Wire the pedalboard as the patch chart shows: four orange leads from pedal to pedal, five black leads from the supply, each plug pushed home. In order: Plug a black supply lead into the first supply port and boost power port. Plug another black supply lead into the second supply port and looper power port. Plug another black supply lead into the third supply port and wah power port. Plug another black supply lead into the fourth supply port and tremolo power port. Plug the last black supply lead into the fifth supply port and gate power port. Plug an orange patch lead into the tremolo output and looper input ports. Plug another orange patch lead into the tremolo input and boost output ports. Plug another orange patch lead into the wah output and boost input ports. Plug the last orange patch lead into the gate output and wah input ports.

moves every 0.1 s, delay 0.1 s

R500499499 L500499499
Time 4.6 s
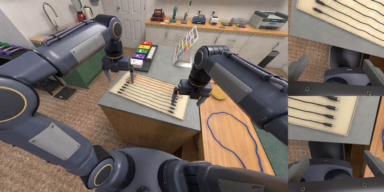C550 R550594318500600500599500487110e555529240 L471582345500600500599500487110e433533277

R500497499 L500497499
R500492499e500493500 L500492499e500493500
R500485499e500484500 L500485498e500484499
R500478498e500478500 L500478498e500478500
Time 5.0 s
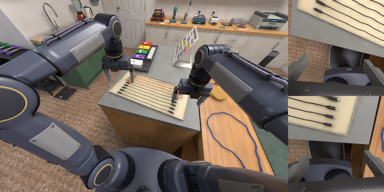C550 R550593318500600500599500487110e555529240 L471582345500600500599500487110e434533277

R500473498e500478499 L500473499e500478501
R500473499e500478500 L500473499e501478501
R500476499e500478500 L500476499e500478500
R500477499e500478500 L500477499e500478500
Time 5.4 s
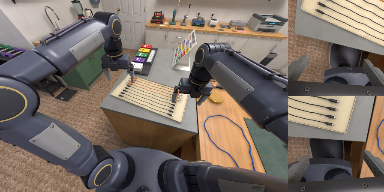C550 R550592318500600500599500487110e555529240 L471580345500600500599500487110e434533277

R500478499e500479500 L500478499e500479500
R500480499e500479500 L501479498e500479500
R500480498e500479500 L501479498e500479500
R500478498e500479499 L500478499e500479500
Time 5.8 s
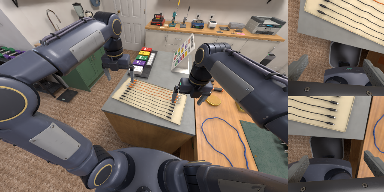C550 R550592318500600500599500487110e555529240 L471580345500600500599500487110e434533277

R500478498e500479500 L499479499e500479500
R500480499e500478500 L500480499e500478499
R500485499e500478500 L500484498e499478499
R500492499e500487500 L500492498e499487499
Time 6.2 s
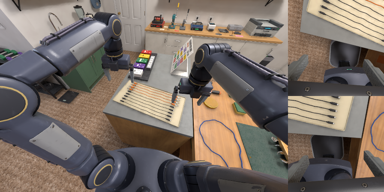C550 R550593318500600500599500487110e555529240 L471581345500600500599500487110e434533277

hold
hold
hold
hold
hold
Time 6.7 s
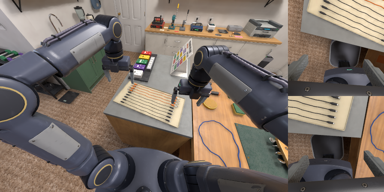C550 R550594318500600500599500487110e555529240 L471582345500600500599500487110e433533277

B499503499
B498511496
R499499498 B496521492
B494530488
L497499499 B493540485
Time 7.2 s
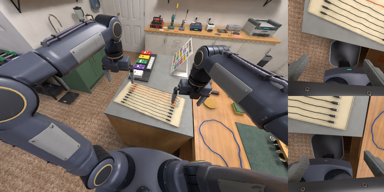C550 R550594318500600500599500487110e552529240 L471582345500600500599500487110e431533277

B492549482
B490555479
B489560477
B489565475
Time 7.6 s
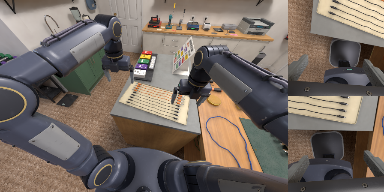C550 R550594318500600500599500487110e551529239 L471582345500600500599500487110e430533277

B489568474
B488569473
B488571473
B488569474
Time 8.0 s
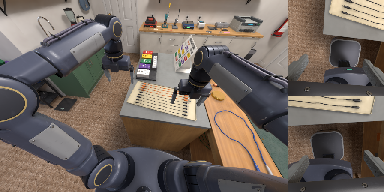C550 R550594318500600500599500487110e551529239 L471582345500600500599500487110e430533278

B489565475
B490561477
B491554479
B491546482
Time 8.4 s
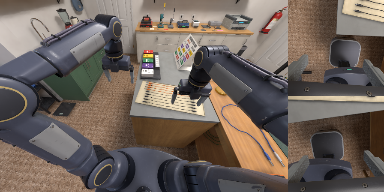C550 R550594318500600500599500487110e553529240 L471582345500600500599500487110e432533278

B492538485
B494529489
B497519493
B499509497
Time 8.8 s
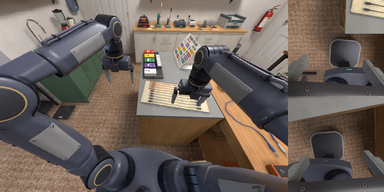C550 R551594318500600500599500487110e555529240 L472582345500600500599500487110e434533278

B501505498
B503508497
B505514495
B508522492
